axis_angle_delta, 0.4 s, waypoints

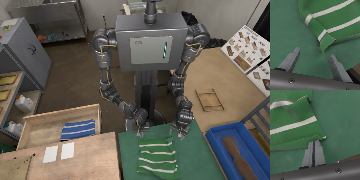R 390 -66 867, 24 0 -97, 0 -100 0, 3. L 412 167 909, 15 -10 -98, -59 -81 -1, 69. Base. Camera 784 -81 1864, -63 -1 -77, 2 100 -4

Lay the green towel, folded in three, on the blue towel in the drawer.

right position: 0.0 0.0 0.0; gripper: 0.5
left position: 1.3 -0.2 0.2; rotation: 0.07 0.06 -1.00 24.6; gripper: 7.3
